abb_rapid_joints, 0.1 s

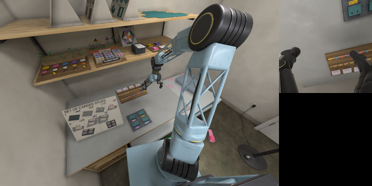R joints 30 26 26 110 -14 47 -85, 655 -96 1022, 0 1 -100, 4 100 1, 132, tips 0 -79 176, 30 124 157, 0 76 178, -30 119 162. Torso joints 506. Base. Camera 18 185 1658, 67 -15 -72, -22 -98 0
MoveAbsJ [30.1,25.7,25.7,110.0,-14.0,47.5,-84.6], vmax, fine, tool0;
g_MoveTo 132.0;
Set_thumb [0.0,-79.4,176.2];
Set_index [30.3,124.4,156.9];
Set_middle [0.0,75.9,178.3];
Set_ring [-30.3,119.1,161.9];
Set_torso [506.3];
Set_base [0.0,0.0,0.0];

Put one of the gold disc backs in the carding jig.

MoveAbsJ [29.1,26.5,25.5,108.1,-13.8,48.5,-83.2], vmax, fine, tool0;
g_MoveTo 117.1;
Set_thumb [0.0,-72.9,176.2];
Set_index [30.3,125.2,156.7];
Set_middle [0.0,64.9,178.3];
Set_ring [-30.3,124.2,156.7];
Set_base [0.1,0.0,0.0];
